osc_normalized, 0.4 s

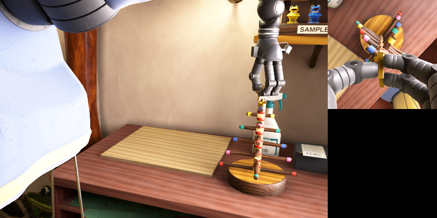R 653 -469 311, 0 0 -100, -78 -62 0, 2, tips 0 -14 158, 15 9 160, -15 11 160. Base. Camera -331 -591 524, 87 42 -27, 43 -90 0

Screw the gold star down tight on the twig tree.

[-0.001, 0.003, -0.006, -0.004, 0.001, -0.295, 1.00, 0.000, 0.000, 0.000, 0.000, 0.000, 0.000, 0.000, 0.000, 0.000, 0.000, 0.000, 0.000]
